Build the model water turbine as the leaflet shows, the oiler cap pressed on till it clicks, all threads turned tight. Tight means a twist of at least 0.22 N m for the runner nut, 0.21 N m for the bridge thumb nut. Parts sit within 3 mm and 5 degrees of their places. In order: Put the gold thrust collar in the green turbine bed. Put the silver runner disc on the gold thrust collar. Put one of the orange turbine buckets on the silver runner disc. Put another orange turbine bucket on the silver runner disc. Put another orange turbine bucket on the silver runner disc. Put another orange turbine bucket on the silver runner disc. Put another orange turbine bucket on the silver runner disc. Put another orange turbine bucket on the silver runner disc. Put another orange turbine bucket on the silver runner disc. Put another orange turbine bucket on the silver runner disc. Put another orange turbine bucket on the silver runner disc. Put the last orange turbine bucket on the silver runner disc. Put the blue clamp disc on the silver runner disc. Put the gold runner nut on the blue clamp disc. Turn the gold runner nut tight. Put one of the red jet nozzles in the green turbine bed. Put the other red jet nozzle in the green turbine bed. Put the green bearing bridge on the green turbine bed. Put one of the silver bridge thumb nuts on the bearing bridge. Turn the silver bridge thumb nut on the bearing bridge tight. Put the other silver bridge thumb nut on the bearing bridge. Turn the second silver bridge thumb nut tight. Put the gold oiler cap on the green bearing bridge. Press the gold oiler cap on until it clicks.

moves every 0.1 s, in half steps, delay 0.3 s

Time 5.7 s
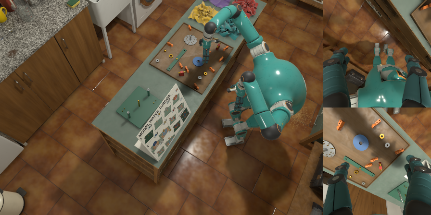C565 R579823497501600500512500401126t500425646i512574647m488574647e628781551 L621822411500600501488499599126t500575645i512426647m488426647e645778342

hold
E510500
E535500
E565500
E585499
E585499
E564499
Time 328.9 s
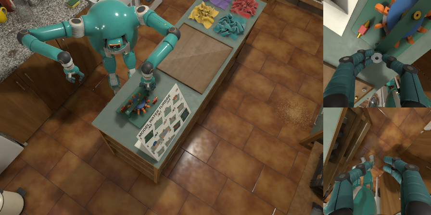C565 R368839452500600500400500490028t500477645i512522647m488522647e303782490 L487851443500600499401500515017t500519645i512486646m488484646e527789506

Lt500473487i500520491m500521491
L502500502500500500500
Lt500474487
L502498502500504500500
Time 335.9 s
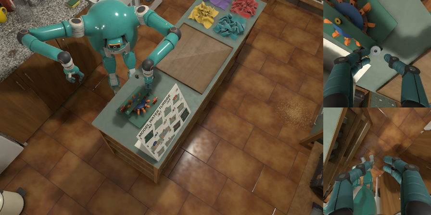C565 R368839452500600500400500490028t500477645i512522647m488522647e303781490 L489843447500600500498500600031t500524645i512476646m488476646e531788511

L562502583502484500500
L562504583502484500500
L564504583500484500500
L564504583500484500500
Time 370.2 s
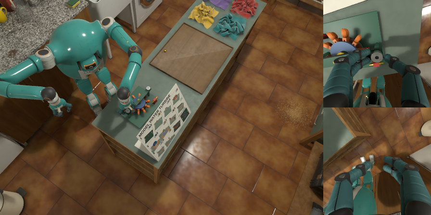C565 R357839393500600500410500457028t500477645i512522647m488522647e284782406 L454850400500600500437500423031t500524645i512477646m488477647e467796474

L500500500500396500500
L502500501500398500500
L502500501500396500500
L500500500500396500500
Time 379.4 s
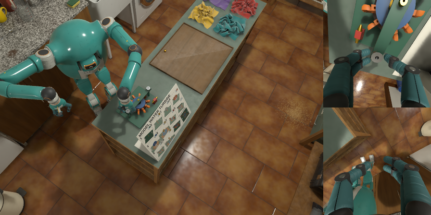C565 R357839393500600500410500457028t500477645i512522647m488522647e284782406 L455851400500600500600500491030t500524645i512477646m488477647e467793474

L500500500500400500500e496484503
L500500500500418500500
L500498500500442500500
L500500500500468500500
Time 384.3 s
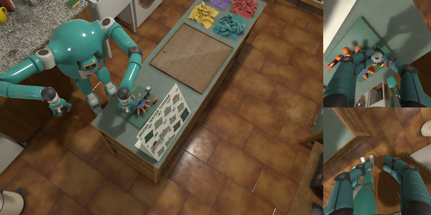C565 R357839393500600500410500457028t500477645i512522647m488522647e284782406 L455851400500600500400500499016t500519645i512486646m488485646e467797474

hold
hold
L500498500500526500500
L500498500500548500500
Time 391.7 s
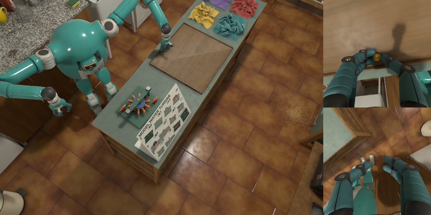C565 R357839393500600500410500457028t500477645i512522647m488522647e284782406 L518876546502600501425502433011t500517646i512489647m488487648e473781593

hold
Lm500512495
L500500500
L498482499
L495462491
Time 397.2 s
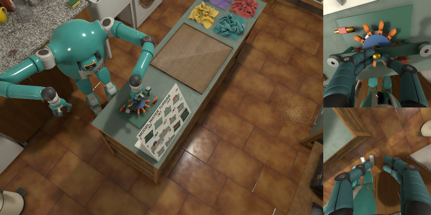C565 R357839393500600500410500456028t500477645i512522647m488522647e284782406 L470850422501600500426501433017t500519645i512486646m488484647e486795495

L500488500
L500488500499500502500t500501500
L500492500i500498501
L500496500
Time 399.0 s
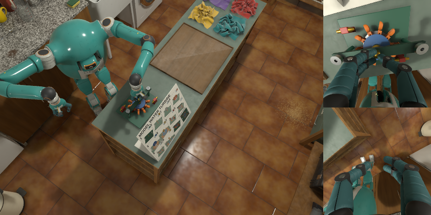C565 R357839393500600500410500457028t500477645i512522647m488522647e284782406 L471848422500600500426500433001t500509646i512492647m488491647e486794495

L500510500t500496498i500505498m500507498
L500514500t500495498i500506497m500507497
L498520499502500501500t500494497m500508497
L498522499t500493497i500507497m500508496
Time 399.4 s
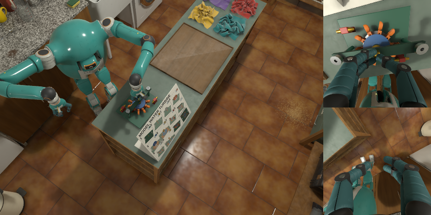C565 R357839393500600500410500457028t500477645i512522647m488522647e284782406 L471848422500600499426500433000t500507644i512492647m488491647e486794495

Lt500493497i500508497m500510496
Lt500492497i500509497
hold
hold
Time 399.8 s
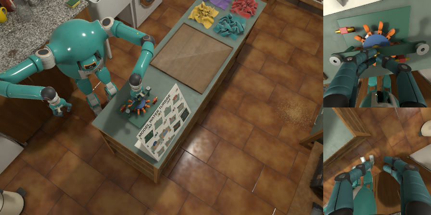C565 R357839393500600500410500457028t500477645i512522647m488522647e284782406 L470848422500600499426500433000t500507644i512491647m488490647e486795495

L500512500t500495497i500508496m500509496
L500504500t500502500i500501499m500502498
Lt500510501i500493499m500494499
Lt500513502i500490500m500491500
L499506502t500513502i500490501m500491500
L500508500t500506501i500495501m500495500
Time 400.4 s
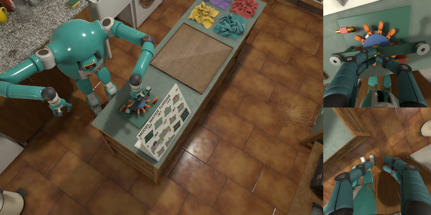C565 R357839393500600500410500457028t500477645i512522647m488522647e284782406 L470849422500600500426500433002t500509644i512490646m488489646e486795494

L500510500
L500510500
Lt500499500
hold
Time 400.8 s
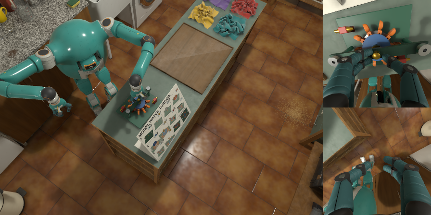C565 R357839393500600500410500457028t500477645i512522647m488522647e283782406 L470850422500600500426500433021t500520646i512482647m488481646e486796494

hold
L500502500t500495500i500505500m500504500
Lt500495500
L500502500t500495500i500506500m500504500
Lt500495500i500506500m500504500
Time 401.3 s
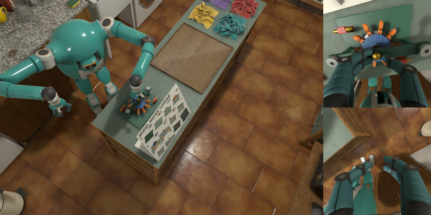C565 R357839393500600500410500457028t500477645i512522647m488522647e284782406 L470851422500600500426500433019t500519646i512482647m488482646e487796495

Lt500500499i500501500m500504501
Lt500500499m500504500
Lt500498499i500503499m500501500
L500500500t500486495i500510496m500507496
L498496499t500476489i500518492m500515493
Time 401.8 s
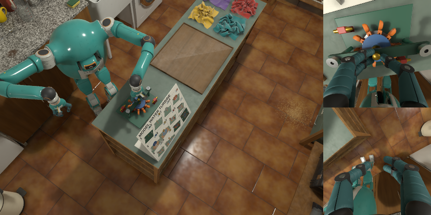C565 R357839393500600500410500457028t500477645i512522647m488522647e284782406 L470851422500600500426500433012t500516646i512487647m488487647e487796495

Lt500470483i500524488m500521489
L500496500m500520490
Lt500473484i500523489
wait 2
L502494501t500486493i500512495m500510495
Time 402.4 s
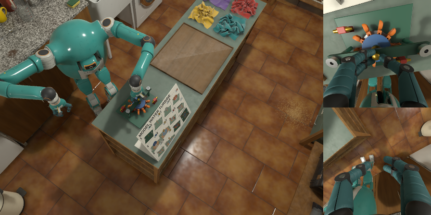C565 R357839393500600500410500457028t500477645i512522647m488522647e283782406 L470851422500600500426500433006t500512645i512488646m488489646e486796494

L502492501t500499500i500501500m500501500
Lt500501500i500499500m500499500
L500490500t500502500i500497500m500497500
L500482500t500502499i500496499m500496499
L500478500t500506500i500493500m500493500
L500486500t500506500
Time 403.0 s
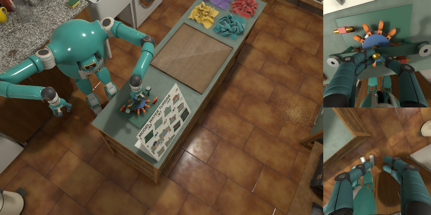C565 R357838393500600500410500457028t500477645i512522647m488522647e283782406 L470849422500600500426500433011t500515646i512487647m488487646e486795495

hold
Li500498500
Lt500501500m500499500
L499496502t500504500i500496499m500495500
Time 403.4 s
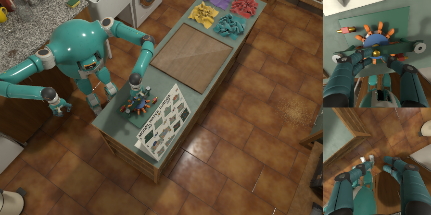C565 R357839393500600500410500457028t500477645i512522647m488522647e284782406 L470846422500600500426500433024t500521645i512480647m488480646e486794494

L497480505t500512500i500488500m500487500
L497464516t500517500i500483500m500483500
L492460547
L488464579
L485470595
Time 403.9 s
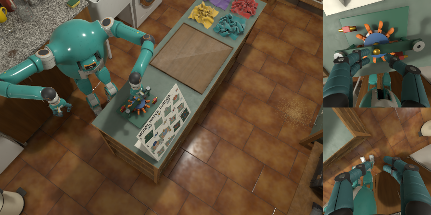C565 R357839393500600500410500457028t500477645i512522647m488522647e284782406 L470842423500600500426500433045t500532646i512470647m488470646e486792496

L485476595e529476578
L489484577e520482563
L492490554
L495494529
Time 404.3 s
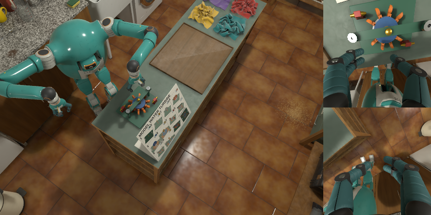C565 R357839393500600500410500457028t500477645i512522647m488522647e284782406 L467835442500600499426500433059t500539645i512462647m488463646e493787511

hold
L500500500
hold
hold
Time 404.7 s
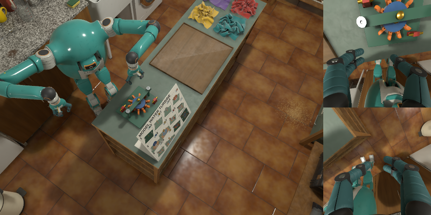C565 R357839393500600500410500457028t500477645i512522647m488522647e284782406 L466834449500600500426500433059t500539645i512462647m488462646e495786517

hold
hold
hold
hold
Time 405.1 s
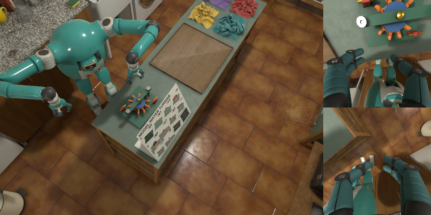C565 R357839393500600500410500457028t500477645i512522647m488522647e284782406 L466834449500600500426500433059t500539645i512462647m488462646e495786517

hold
hold
hold
hold
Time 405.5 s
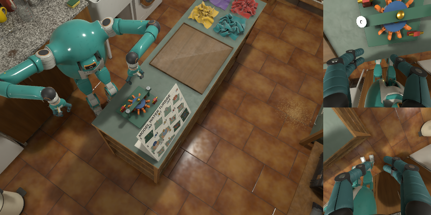C565 R357839393500600500410500457028t500477645i512522647m488522647e284782406 L466834449500600500426500433059t500539645i512462647m488462646e495786517

done
